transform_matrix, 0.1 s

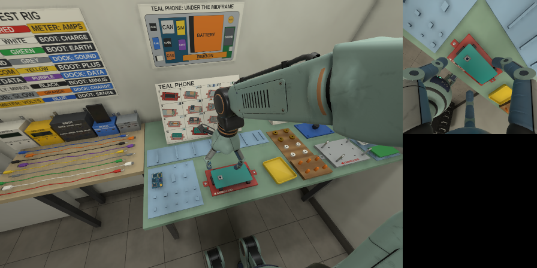R 346 40 940, 0 0 -100, 27 -96 0, 93, tips 0 -55 147, 47 27 147, -47 27 147. Base. Head -14 46. Camera 62 190 1396, 68 -17 -72, -25 -97 0
matrix: 0.963 0.269 -0.004 0.346 0.269 -0.963 0.002 0.040 -0.003 -0.003 -1.000 0.940; gripper: 0.093; thumb: 0.000 -0.055 0.147; index: 0.047 0.027 0.147; middle: -0.047 0.027 0.147
base: 0.000 0.000 0.000
head: -0.248 0.798

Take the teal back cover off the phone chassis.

matrix: 0.999 0.037 -0.006 0.349 0.037 -0.999 -0.005 0.030 -0.006 0.005 -1.000 0.925; thumb: 0.000 -0.054 0.147
